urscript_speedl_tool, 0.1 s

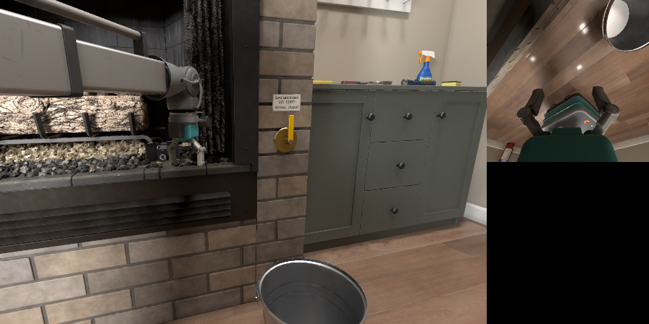R -142 147 606, 1 100 -1, 93 -1 -37, 70. Camera 742, 0 23 97, 100 0 0

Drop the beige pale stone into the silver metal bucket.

speedl(in_tool([0.121, -0.210, 0.005, -0.01, 0.00, -0.85]), a=5)
rq_move(0)
